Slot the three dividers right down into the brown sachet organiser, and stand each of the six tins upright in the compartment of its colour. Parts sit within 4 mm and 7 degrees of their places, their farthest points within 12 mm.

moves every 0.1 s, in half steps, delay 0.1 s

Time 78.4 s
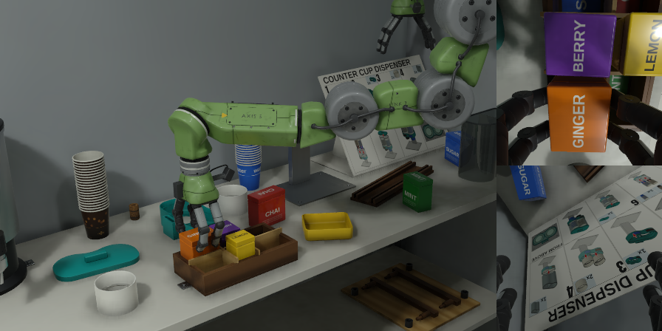C521 R609600751500600500401500486126t518426647i518574647m482574647r482426647e645559686 L467661572499600500558501418046t519531646i518468646m482468646r482531646e545594569

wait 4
L504500500
hold
Lt500475492i499537485m499536487r499465487
L503498502
hold
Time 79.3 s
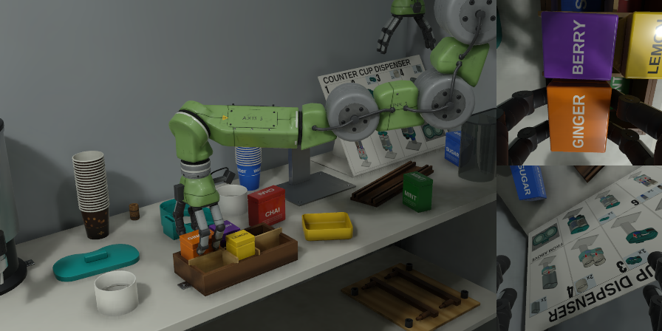C521 R609600751500600500401500486126t518426647i518574647m482574647r482426647e645559686 L467661572498600500558501418046t519531646i518468646m482469646r482531646e545594569

L504498500500500500500
Lt500486497i500522494m500521495r500479495
Lt500499500i500502500m500502500r500498500
L503498499t500501500i500499500m500499500r500501500
Lt500501500i500499500m500499500r500501500
L503490499t500502500i500499500m500499500r500501500
L502476501t500502500i500498500m500498500r500502500
